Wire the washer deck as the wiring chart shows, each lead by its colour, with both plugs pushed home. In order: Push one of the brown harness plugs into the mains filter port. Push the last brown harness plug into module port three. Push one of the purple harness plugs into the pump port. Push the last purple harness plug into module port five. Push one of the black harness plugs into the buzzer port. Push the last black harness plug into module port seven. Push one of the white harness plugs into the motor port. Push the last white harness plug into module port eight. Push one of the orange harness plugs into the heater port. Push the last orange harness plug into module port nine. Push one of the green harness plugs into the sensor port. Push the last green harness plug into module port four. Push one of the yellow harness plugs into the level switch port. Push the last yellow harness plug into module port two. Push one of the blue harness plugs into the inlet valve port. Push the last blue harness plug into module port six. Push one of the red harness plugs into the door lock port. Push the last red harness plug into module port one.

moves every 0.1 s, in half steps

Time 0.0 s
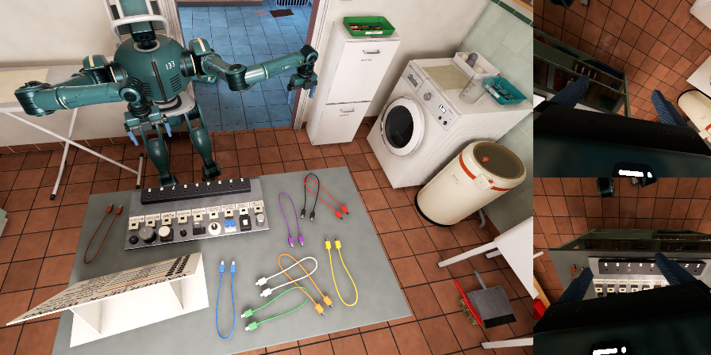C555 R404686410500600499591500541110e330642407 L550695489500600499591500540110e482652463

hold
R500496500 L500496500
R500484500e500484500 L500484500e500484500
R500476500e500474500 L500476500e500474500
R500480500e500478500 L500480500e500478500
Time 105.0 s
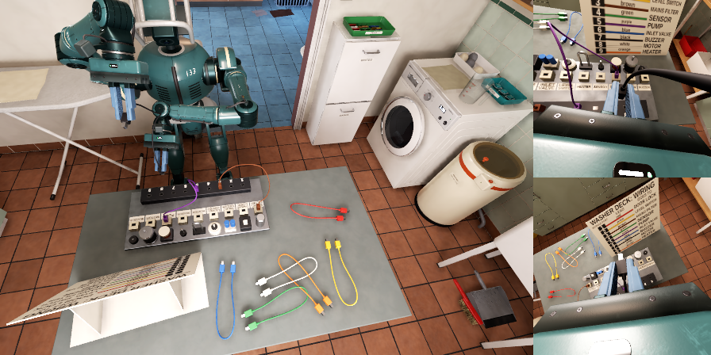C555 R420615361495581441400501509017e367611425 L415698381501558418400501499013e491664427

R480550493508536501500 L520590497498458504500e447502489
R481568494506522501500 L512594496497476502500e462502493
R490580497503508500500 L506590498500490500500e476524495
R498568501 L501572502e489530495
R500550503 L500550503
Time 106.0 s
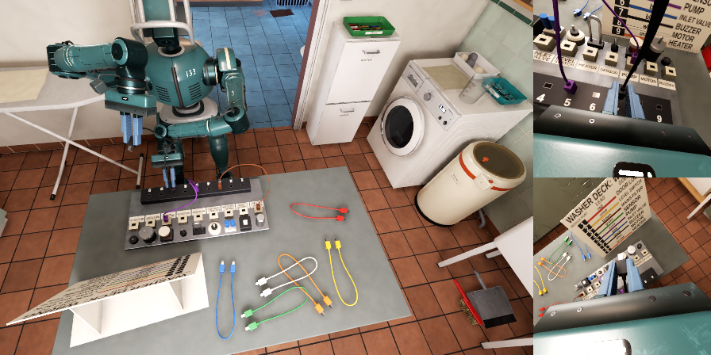C555 R417634360487583445403500523017e361616420 L417722381514557419401500483013e482670425

hold
R503500500 L503498500
hold
R502500499 L502500499
hold
hold
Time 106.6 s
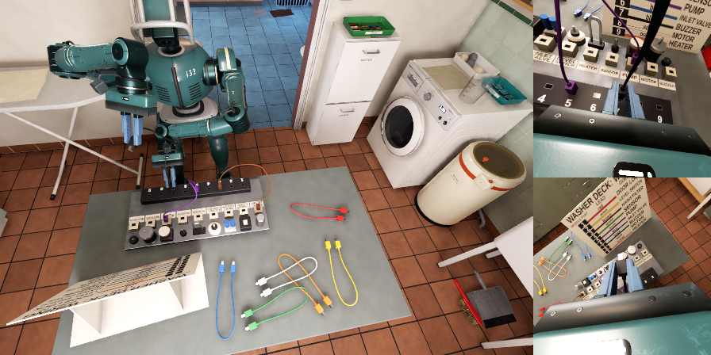C555 R417634360487583445403500523017e362617420 L418722381514557419401500483013e483670425

L499514498
L496528495
L496528498
L499522498500502500500
L500518500
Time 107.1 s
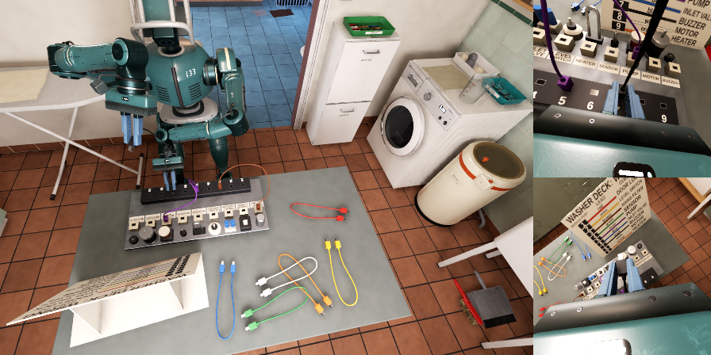C555 R417634360487583445403500523017e362617420 L417727380514557419401500484013e482673425

L500516500
L500512500
hold
hold
L500512500
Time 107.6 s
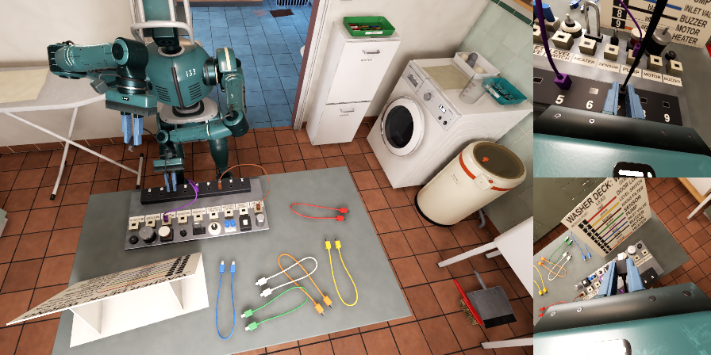C555 R417634360487583445403500523017e362617420 L417729380513556419401500484013e482675425

L500520500
L500524500e494500499
L500528500503500500500e494498499
L500522500e494500499
hold
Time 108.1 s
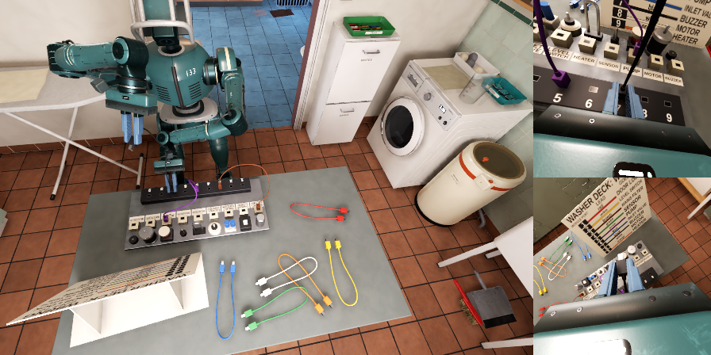C555 R417634360487583445403500523017e361616420 L417730380514555418401500484013e480674425

hold
hold
L500524500
L500528500
hold
hold
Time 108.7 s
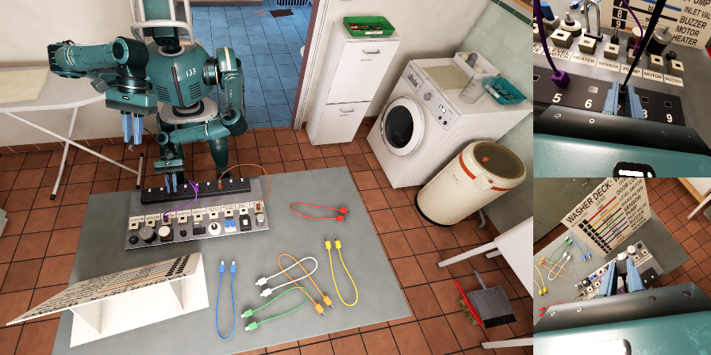C555 R417634360487583445403500523017e362616420 L417730380514554417401500483013e480674425

hold
L500526503504500499500e497502500
L500526503500502500500e492494499
L500526503500502500500e492494499
L500524503502500499500e492496499
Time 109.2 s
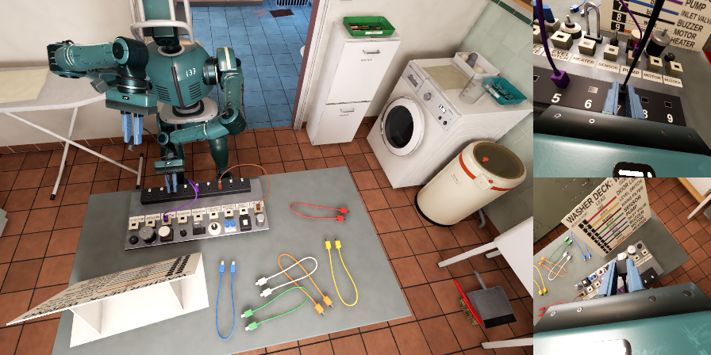C555 R417634360487583445403500523017e362616420 L417731380514551415401499484013e478672424

L500524503510500500500e497498500
L501526502518500501500
L501526502522502503500
L501524502522502503500
L500524503514500502500
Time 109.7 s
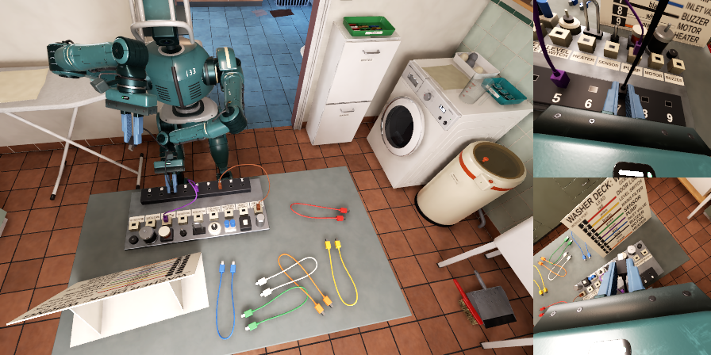C555 R417634360487583445403500523017e361616420 L417731380513557419401500484013e479670424

L500522503504500499500
L500522503502500499500
L501522502500502500500
hold
hold
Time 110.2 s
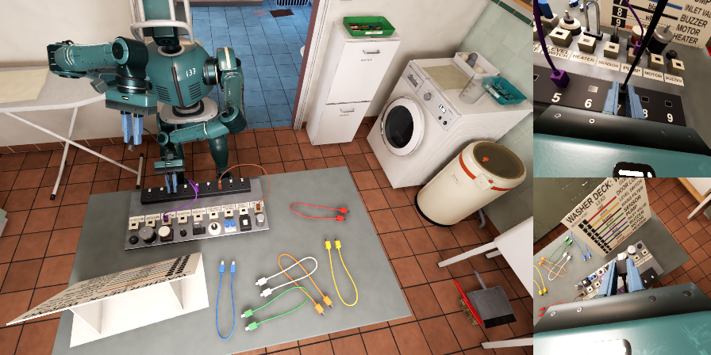C555 R417634360487583445403500523017e361616420 L417731380513555417401499484013e479671424

L500516500
L500510500
L500504500504500499500
L501498502
L501496502
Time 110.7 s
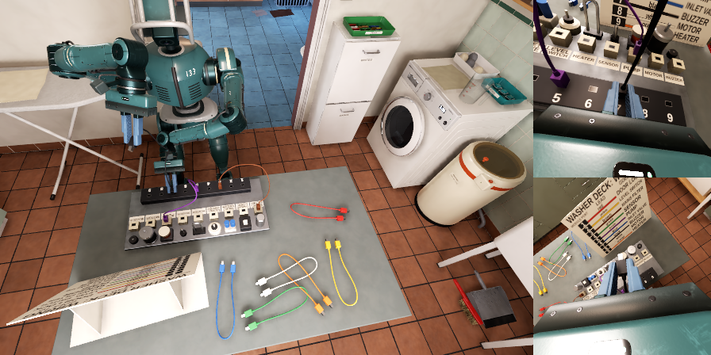C555 R417634360487583445403500523017e362616420 L417731380513556418401500484013e479670424

hold
hold
R501500502 L500496503500500500515
hold
hold
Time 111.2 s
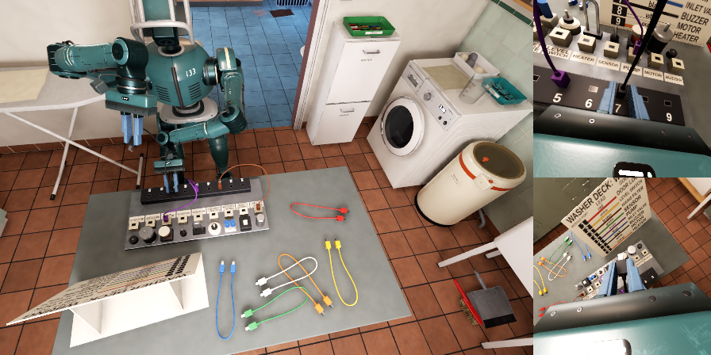C555 R418634360487583445403500523017e362616420 L417730380513557419401500484027e480670424

hold
L500496503
L498488514
R498502501502502499500 L497474527
R497506500503504498500 L496458538500498500500
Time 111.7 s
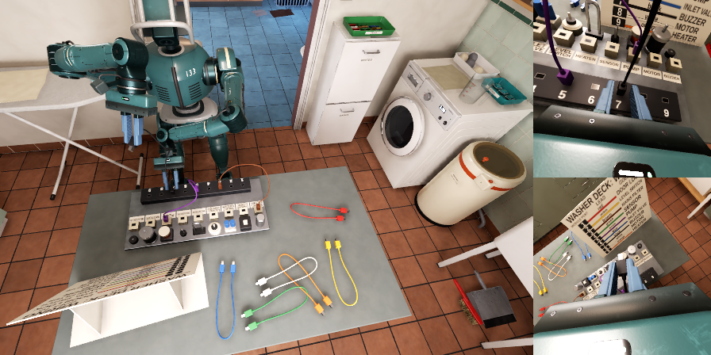C555 R417634360487583446403500523017e362616420 L417728383513557419401500484028e480669424

R486524495511510495500 L505438534502496499500e504460502
R471552491522522489500 L522418516503494500500
R458576486531534482500 L542404496503490500500
R451590481537540476500 L559400486504488499500
R447596479537544473500e456548468 L573404484504486499500
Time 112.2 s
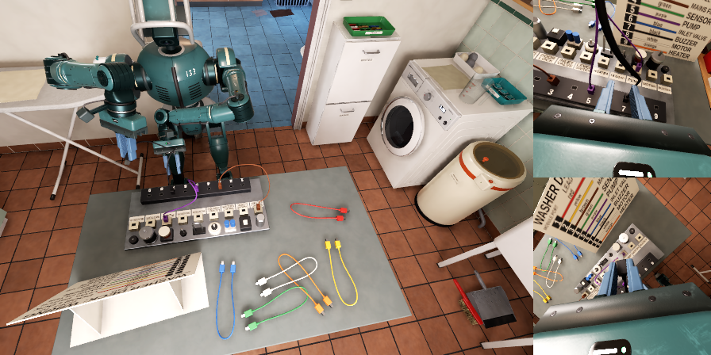C555 R409649357489594467411506545017e357624414 L425705386518559421403500478028e488656427

R447598479536548468500 L585412485504484499500
R450596479535548467500 L598426488506484498500
R453596480534546465500 L608438492506484498500
R457594479533546464500 L614444500506486501500e587472555
R461594477532546462500 L615446508506486501500
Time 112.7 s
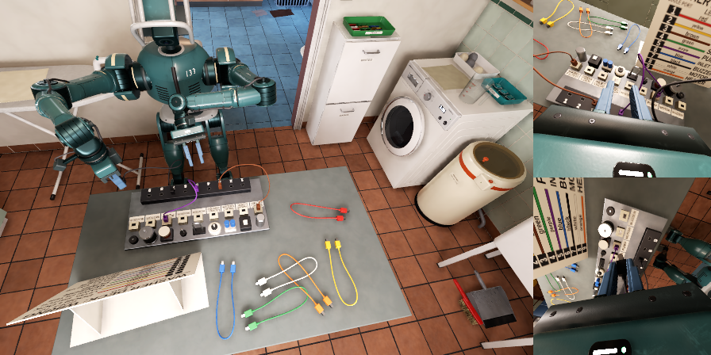C555 R396676351514599500442508581017e342640407 L452686384529562427407502465028e510646438

R463596477530546460500 L611442513504486502500
R466598478528544460500 L608438515502488503500
R472598478523540461500 L597440518502490503500
R477596479517534463500 L580446518502490503500
R484594485511524475500 L554460513501494504500
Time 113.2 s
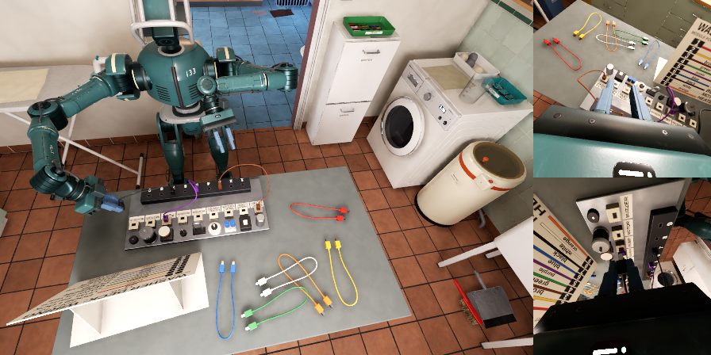C555 R389700346547587510476502597017e327661407 L477672388534565432410501456028e528643455

R490594493505512486500 L526480505
R499580498 L508494501500498500500
R500558500 L502498499
R500534500
R500516500
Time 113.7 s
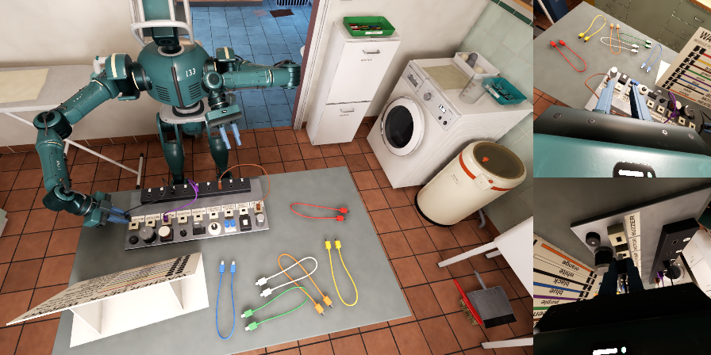C555 R387720344556582509484500599017e325670407 L482667389535566433411500454028e530643458

hold
hold
hold
R498514501
R497528502
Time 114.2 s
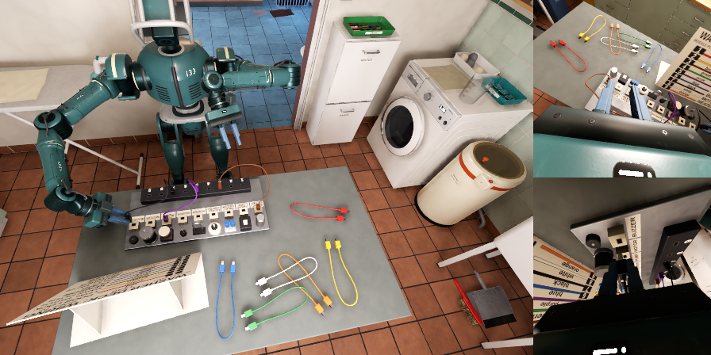C555 R387722344556582509484500599017e325671407 L482667389535566433411500454028e530643458

R497532502
R496526501
R497522500
R500518500
R501516502
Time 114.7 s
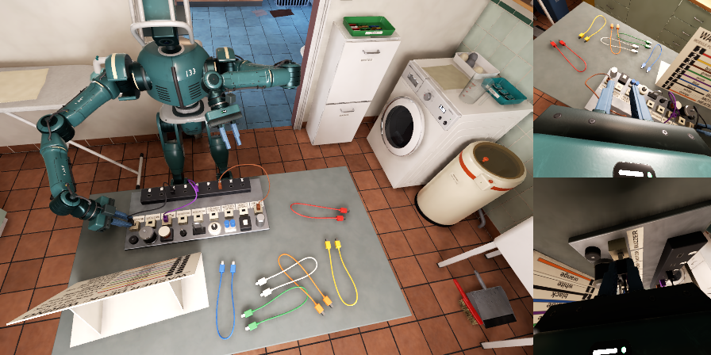C555 R386729344556582509484500599017e325674407 L482667389535566433411500454028e530643458

R500516500
hold
hold
R500506500
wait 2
R500510500
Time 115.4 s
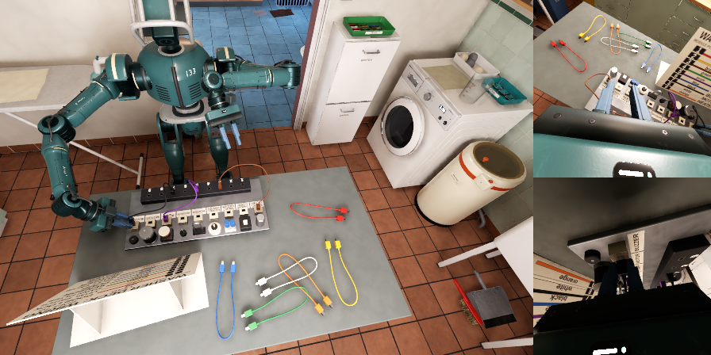C555 R386731345556582509484500599017e325675407 L482667389535566433411500454028e530643458

R500516500
R500522500
R500528500501502502500
R500528500
R500522500
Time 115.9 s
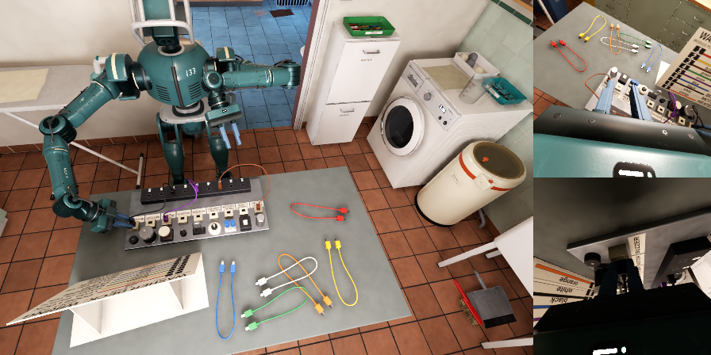C555 R386732345557581509484501599017e325676408 L482667389535566433411500454028e530643458

hold
hold
R500514500
R500508500
R500502500
R500496500
